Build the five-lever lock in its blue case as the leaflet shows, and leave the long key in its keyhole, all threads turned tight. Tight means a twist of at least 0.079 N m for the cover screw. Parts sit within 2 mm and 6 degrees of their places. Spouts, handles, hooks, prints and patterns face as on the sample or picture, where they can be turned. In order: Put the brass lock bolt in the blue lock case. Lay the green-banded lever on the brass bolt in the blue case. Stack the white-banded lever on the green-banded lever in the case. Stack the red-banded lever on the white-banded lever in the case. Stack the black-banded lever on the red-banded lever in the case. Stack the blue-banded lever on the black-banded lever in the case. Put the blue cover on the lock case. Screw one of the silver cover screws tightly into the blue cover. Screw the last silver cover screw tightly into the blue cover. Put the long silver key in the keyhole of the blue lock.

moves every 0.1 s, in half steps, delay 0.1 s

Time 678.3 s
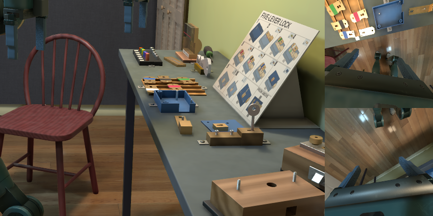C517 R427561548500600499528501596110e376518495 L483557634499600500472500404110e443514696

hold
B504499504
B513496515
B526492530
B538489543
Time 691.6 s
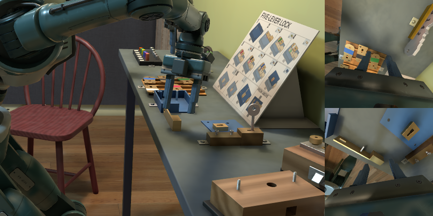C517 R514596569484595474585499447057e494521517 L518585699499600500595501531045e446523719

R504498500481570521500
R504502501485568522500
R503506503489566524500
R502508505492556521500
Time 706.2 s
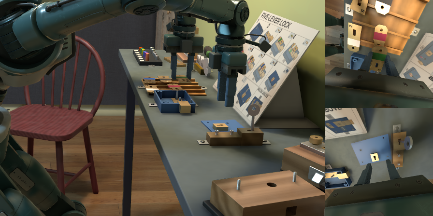C517 R542589566501600499525499403042e491518513 L517594645499600501598501520036e466520698

L488508403500506500500e533496438
L493516431500504500500e524504454
L496518462
L499512487
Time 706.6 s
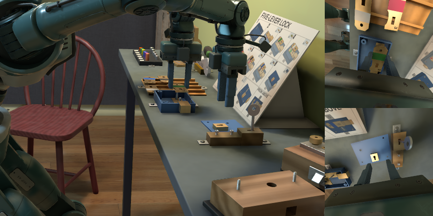C517 R542589566501600499525499403042e491518513 L515597627500600501599500517036e473519686

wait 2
L500500500
hold
L501504503
L501506503
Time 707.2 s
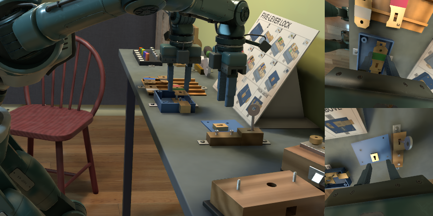C517 R542589566501600499525499403042e491518513 L515598626500600500599500517036e474520684

L501508503
L500508500
L500508500
L500506500
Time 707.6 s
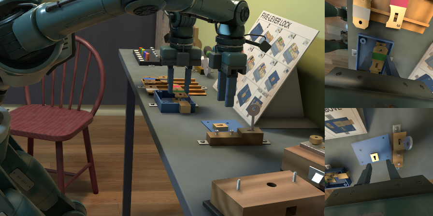C517 R542589566501600499525499403042e491518513 L515600626500600500599500517036e474521684

L500504500
hold
hold
hold
L500500500501500498510
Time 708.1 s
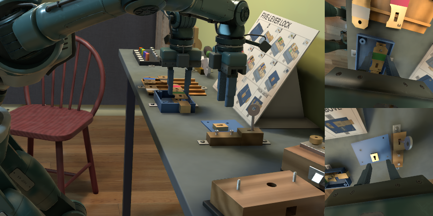C517 R542589566501600499525499403042e491518513 L515601626500600500599500517036e474521684

L500500500501500498505
L500500500500500500500
hold
hold
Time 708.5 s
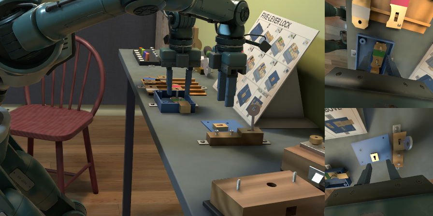C517 R542589566501600499525499403042e491518513 L515601626500600501599500517041e474521684

hold
L499488502
L496478505500500500503
L479472522
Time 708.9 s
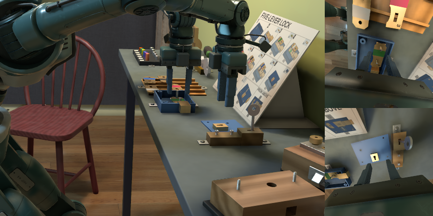C517 R542589566501600499525499403042e491518513 L515599627500600501599500517041e474521685

L461476541
L447484559
L440496567499500502500
L439508564e449494566
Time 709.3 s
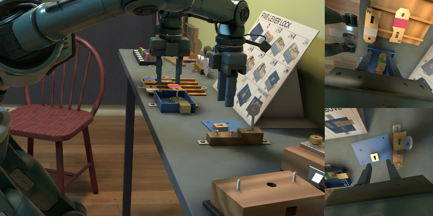C517 R542589566501600499525499403042e491518513 L506595636500600500599500517044e468517694

L445518558499502502500e454500557
L464522538
L482524519
R500502500
